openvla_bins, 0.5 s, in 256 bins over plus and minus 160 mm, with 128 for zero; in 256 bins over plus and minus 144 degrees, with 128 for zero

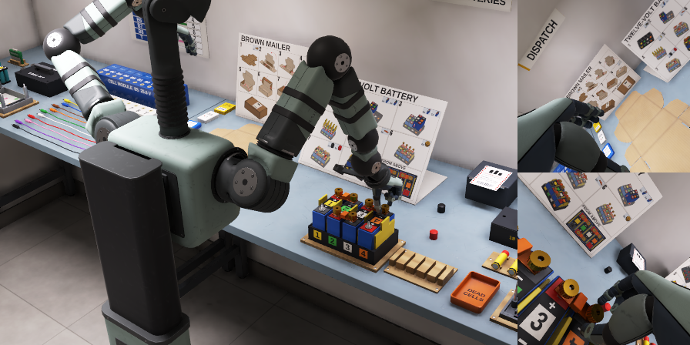R 317 84 1755, 6 86 50, 71 -39 59, 18, tips 12 18 105, 13 61 105, 5 36 62, -8 34 55. L -218 -325 1968, 6 87 50, -63 42 -66, 81, tips 13 10 103, 18 -89 104, 3 -89 105, -11 -90 102. Base. Camera 1087, -6 -87 -50

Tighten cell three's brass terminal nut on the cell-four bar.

114 107 129 127 115 120 58 128 128 128 128 128 128 128 128 128 128 128 128 127 128 128 128 128 128 255 128 128 128 128 128 128 128 128 128 128 128 128 128 128 128
